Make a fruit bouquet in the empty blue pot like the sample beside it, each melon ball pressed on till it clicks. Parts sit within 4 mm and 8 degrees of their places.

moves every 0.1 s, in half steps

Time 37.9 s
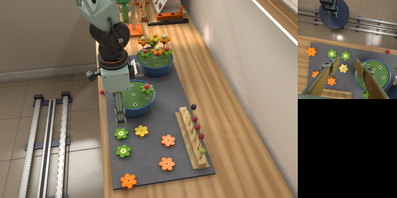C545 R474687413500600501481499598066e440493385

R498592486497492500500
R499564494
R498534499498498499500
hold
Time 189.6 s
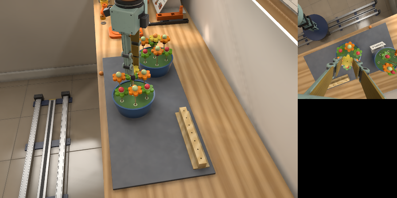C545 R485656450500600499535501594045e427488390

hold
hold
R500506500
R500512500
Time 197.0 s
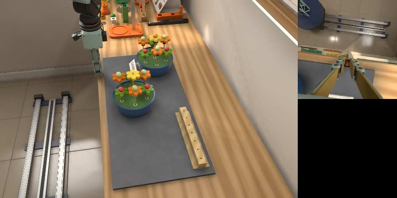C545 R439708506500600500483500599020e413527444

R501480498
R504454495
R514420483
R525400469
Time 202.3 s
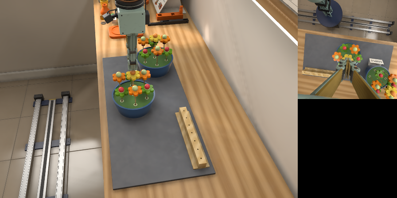C545 R485656450500600500483500599000e427488390

R500506500
R500514500
R500518500
R498518499
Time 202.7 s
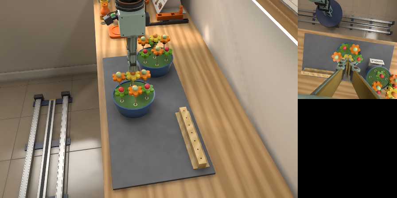C545 R486658450500600500483500599000e428489391

R498520499
R498524499
hold
R498524499
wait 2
R498514499
R499504502
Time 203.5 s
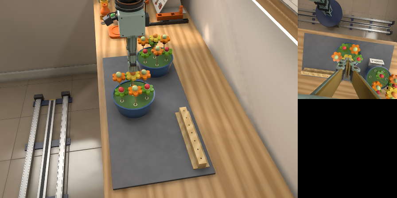C545 R486658450500600500483500599000e428489391

R499504507
R498504512
R498504509
hold
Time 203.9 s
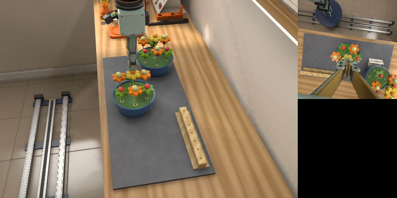C545 R485658452500600500483500599000e428490392

hold
hold
hold
R500498500
R503478500
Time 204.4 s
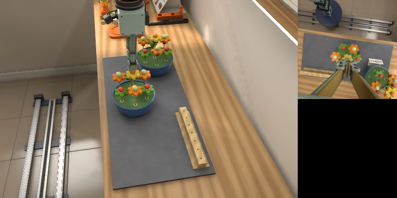C545 R485657452500600500483500599000e428489391

R512450502
R537420505
R563410507500500500540
R568428508499500502540
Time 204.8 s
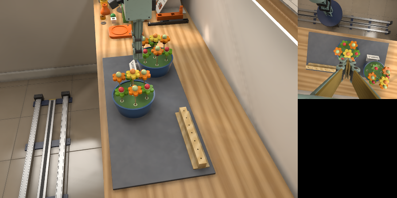C545 R493642453500600500483500599000e426486386

R552454506499500502540
R530480504500500500540
R510494500500500497540
R500502500500500497534
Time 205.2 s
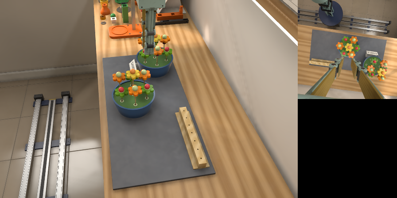C545 R500636454499600500483500599041e429487386

hold
hold
hold
hold
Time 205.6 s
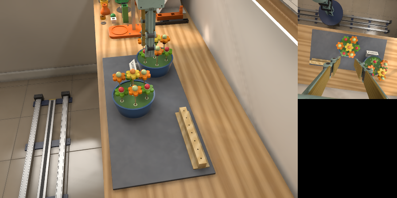C545 R500636454500600500483500599060e428487386

hold
hold
hold
hold
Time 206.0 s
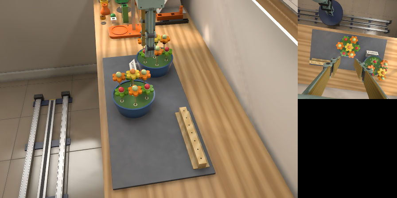C545 R500636454500600500483500599060e428487386

hold
hold
hold
hold
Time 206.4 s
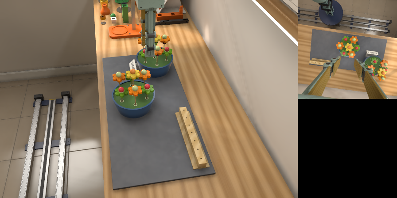C545 R500636454500600500483500599060e428487386

done
